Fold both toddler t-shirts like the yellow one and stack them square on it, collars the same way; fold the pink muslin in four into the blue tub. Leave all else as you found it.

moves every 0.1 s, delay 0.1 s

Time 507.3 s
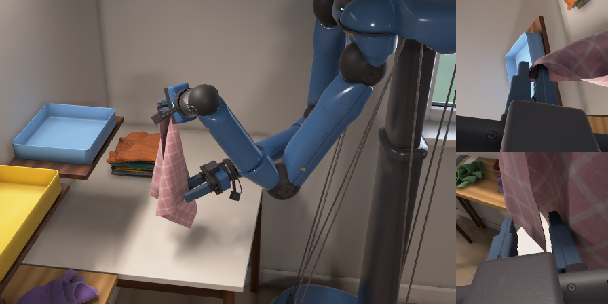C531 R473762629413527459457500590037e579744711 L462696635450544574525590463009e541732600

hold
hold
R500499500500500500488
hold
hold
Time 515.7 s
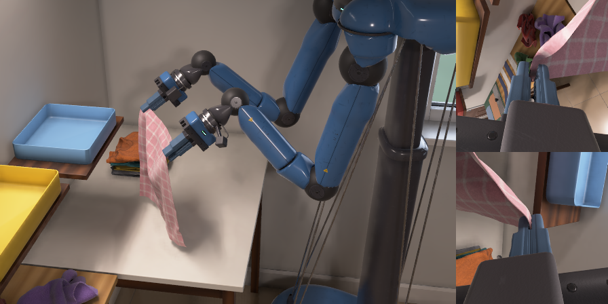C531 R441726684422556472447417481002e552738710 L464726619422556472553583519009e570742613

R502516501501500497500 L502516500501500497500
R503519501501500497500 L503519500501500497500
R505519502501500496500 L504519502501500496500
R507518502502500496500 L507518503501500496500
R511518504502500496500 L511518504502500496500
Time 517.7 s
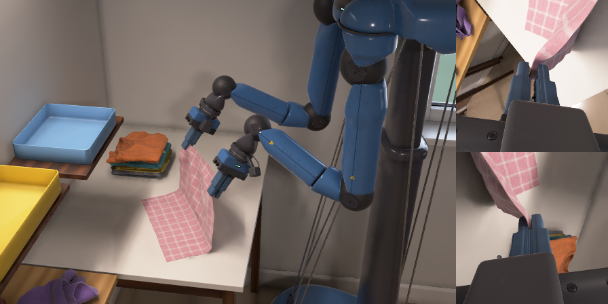C531 R472765695448583481422444471002e578744714 L496765630448583481578556528009e592744604

R522516507502500494500 L522517508502500494500
R522516508502500495500 L522516507502500495500
R521516508502500494500 L521516507503500495500
R520515507502500494500 L521515508503500494500
R519514506502500495500 L519514507502500494500
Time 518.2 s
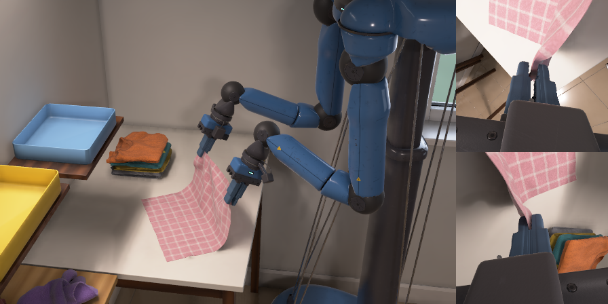C531 R484774700457589484417454469002e586744715 L508774634456589484583546530009e597743600

R518513506502500495500 L517513506502501495500
R516511506502500495500 L516511505502500495500
R515510506502500496500 L516510506501500496500
R514510505501500496500 L515510505501500496500
R513509505501500496500 L513508504502500496500
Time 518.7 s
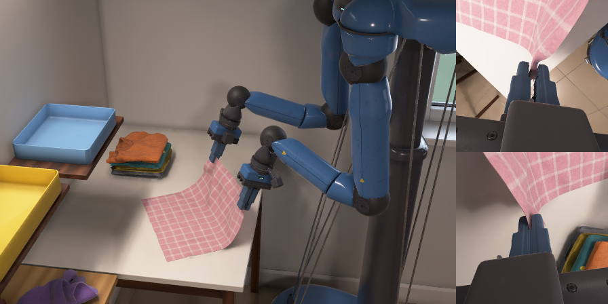C531 R494781703465593487413463468002e592743716 L518781638465593487587537531009e600742597

R511507504501500497500 L510506504501500497500
R507504502501501498500 L507504503501500498500
R503501501 L504502501
hold
R501500500 L500500500
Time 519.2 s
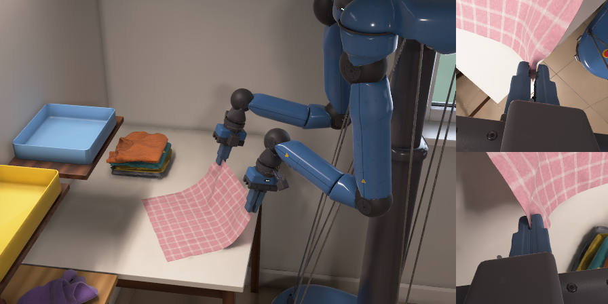C531 R499784705470595489411468468002e595743716 L523784640469595489589532532009e601742595

hold
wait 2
R497498500 L497498499
R493497499 L493497498
R488496498500499499500 L489496496500500499500
R484495497 L485495494
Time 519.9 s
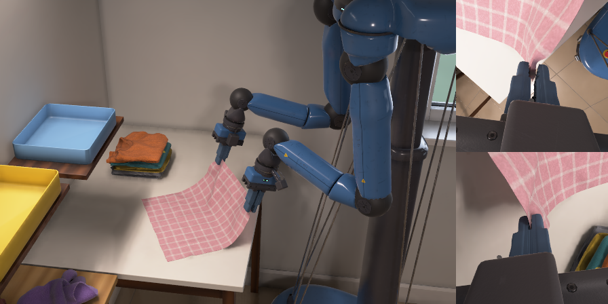C531 R497783705470595489411468468002e592743715 L521783639470595489589532532009e600742597

R480495496501500499500 L481495492
R478496495 L479496491500500499500
R476496493500500498500 L476496490500500498500
R473496493501500498500 L474496489500500498500
R470497492501500497500 L471497488500500498500
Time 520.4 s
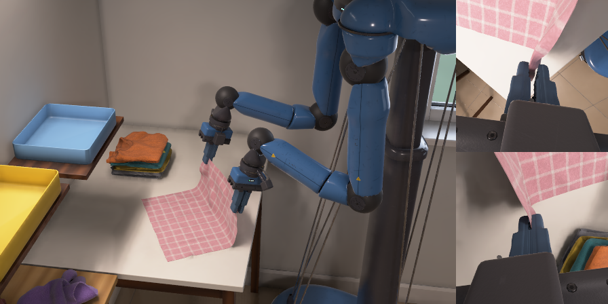C531 R486781702472595489410470467002e580744715 L510781635472595490590530532009e595743602

R468498490501500497500 L470498488501500497500
R471501490501500497500 L472501489501500497500
R475504492501500498500 L476504490501500498500
R478508493501500498500 L479508491501500498500
R481512493501500498500 L481513493501500498500
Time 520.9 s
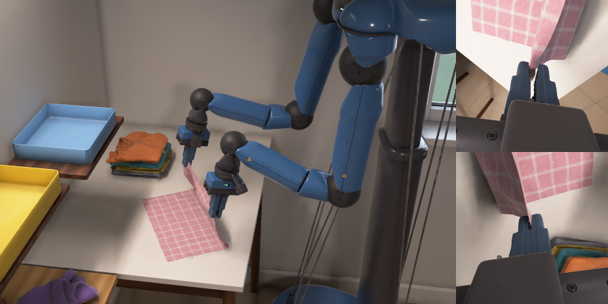C531 R470781697477597491409476466002e561741712 L495781628477597492591524533009e582744609

R482516493501500498500 L481516494500500498500
R482518493501500498500 L482518494500500498500
R482518494500500498500 L482518494501500498500
R483517494500500498500 L482517494
R483516494 L483516494501500499500
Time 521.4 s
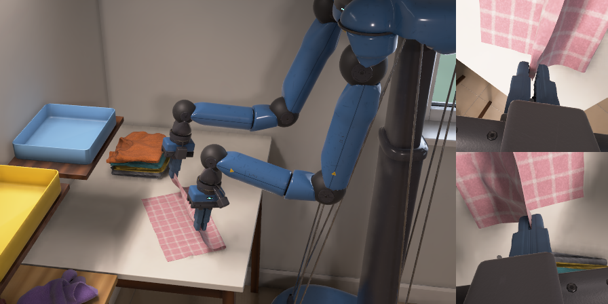C531 R460791693482598493408480466002e549737710 L484791624482598493592519533009e572743610

R483515494501500499500 L483515493
R484515494501500499500 L483515494500500499500
R484514494501500499500 L484515495500500498500
R486513495500500499500 L486513495
R487512495500500499500 L488511495501500499500
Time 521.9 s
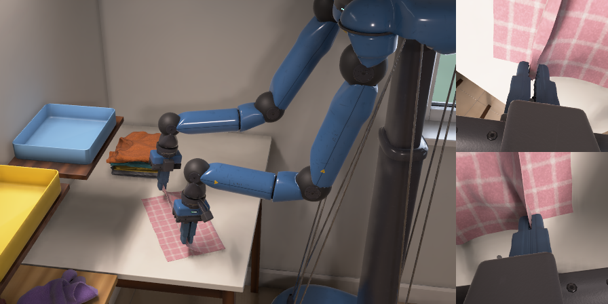C531 R450800690484599494408483466002e537732707 L475800621485599494593516533009e562741611

R489510496500500499500 L489510496
R491508497501500499500 L490509497
R492508497 L492508497500500500500
R492507497 L493507497500500499500
R495505498500500499500 L495505498
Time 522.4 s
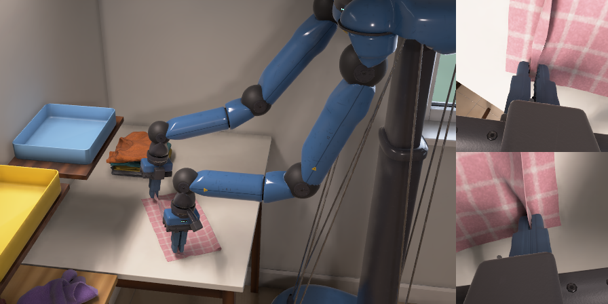C531 R444806687486599495407486466002e527725705 L469806619486599495593515533009e555738611

R497503499 L497503499
hold
hold
hold
hold
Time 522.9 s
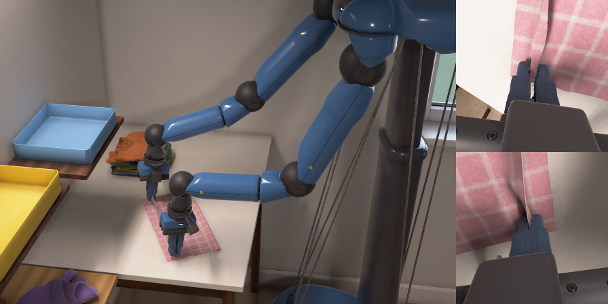C531 R442807687487599495407486466002e523721704 L467807618487599495593514533009e553737611

R499500500500500500510 L500501499501500500509
R498501499500501500514 L499501498501500500510
R498501499 L499500498500499500507
R499500500500500500518 L499500499500499500511
R499499500 L499500500
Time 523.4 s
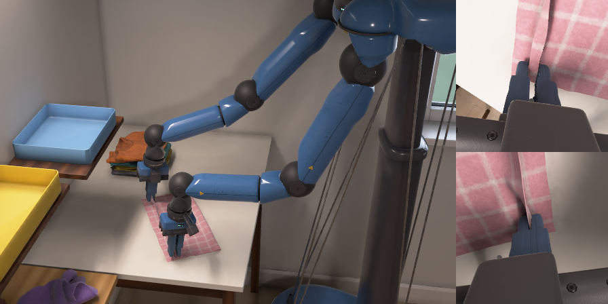C531 R441808687487599495407486466004e522720703 L467808618487599495593514534018e553737611

R499499500500500501506 L499499499500500500504
R499500500
R498500500 L499500499
R495499499499500501500 L496500498500500502500
R492499498499500503500 L493500497499500503500
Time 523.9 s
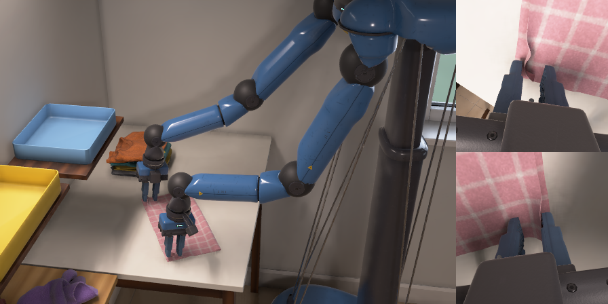C531 R441808687486599495407485466024e522720703 L466808617487599495593514534023e552737611

R491499497499500504500 L491499497498500504500
R490498495498500505500 L489498497498500505500
R489498495498500506500 L488498496498500505500
R489498496498500506503 L488497496498500506503
R491497497498500505500 L491497497498501506500
